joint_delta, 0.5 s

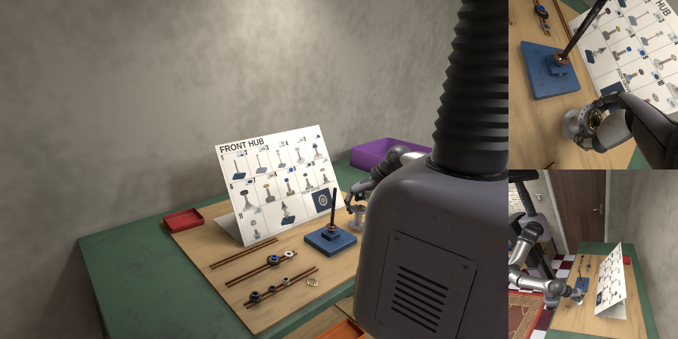R joints 143 115 38 91 -92 -61 -35, 377 -485 68, -8 -2 -100, 96 27 -8, 39, tips 13 13 104, 20 67 105, 5 63 105, -8 36 48. Torso joints 842. Base. Camera -15 343 549, 67 -65 -37, -70 -72 -1

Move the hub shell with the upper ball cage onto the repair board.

R501499494498501506498503t500498500i500502500m500502500r500500500 B500500500
